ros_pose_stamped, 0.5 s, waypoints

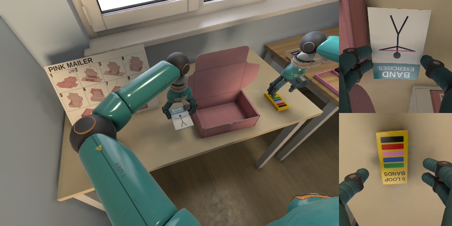R 611 -289 75, 1 1 -100, -7 100 1, 77, tips 0 -48 145, 12 47 146, -12 47 146. L 560 187 114, 1 -1 -100, -11 99 -1, 69, tips 0 45 146, 12 -41 147, -12 -41 147. Base. Camera 140 255 657, 62 -4 -78, -16 -98 -8
right_pose: {position: {x: 0.6107, y: -0.2891, z: 0.0748}, orientation: {x: -0.035, y: 0.999, z: 0.004, w: 0.003}}
right_gripper: {position: 0.0774}
right_thumb: {thumb_x: 0.0000, thumb_y: -0.0479, thumb_z: 0.1451}
right_index: {index_x: 0.0115, index_y: 0.0465, index_z: 0.1465}
right_middle: {middle_x: -0.0115, middle_y: 0.0468, middle_z: 0.1462}
left_pose: {position: {x: 0.5597, y: 0.1867, z: 0.1137}, orientation: {x: -0.053, y: 0.999, z: -0.003, w: 0.003}}
left_gripper: {position: 0.0691}
left_thumb: {thumb_x: 0.0000, thumb_y: 0.0454, thumb_z: 0.1460}
left_index: {index_x: 0.0115, index_y: -0.0408, index_z: 0.1466}
left_middle: {middle_x: -0.0115, middle_y: -0.0407, middle_z: 0.1468}
base: {forward: 0.0000, left: 0.0000, turn_left: 0.000}

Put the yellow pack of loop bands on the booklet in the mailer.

right_pose: {position: {x: 0.6107, y: -0.2889, z: 0.0740}, orientation: {x: -0.035, y: 0.999, z: 0.004, w: 0.003}}
right_gripper: {position: 0.0779}
right_thumb: {thumb_x: 0.0000, thumb_y: -0.0482, thumb_z: 0.1451}
right_index: {index_x: 0.0115, index_y: 0.0473, index_z: 0.1464}
right_middle: {middle_x: -0.0115, middle_y: 0.0472, middle_z: 0.1462}
left_pose: {position: {x: 0.5839, y: 0.0279, z: 0.1072}, orientation: {x: -0.034, y: 0.999, z: -0.004, w: 0.003}}
left_gripper: {position: 0.0544}
left_thumb: {thumb_x: 0.0000, thumb_y: 0.0383, thumb_z: 0.1458}
left_index: {index_x: 0.0115, index_y: -0.0347, index_z: 0.1462}
left_middle: {middle_x: -0.0115, middle_y: -0.0359, middle_z: 0.1466}
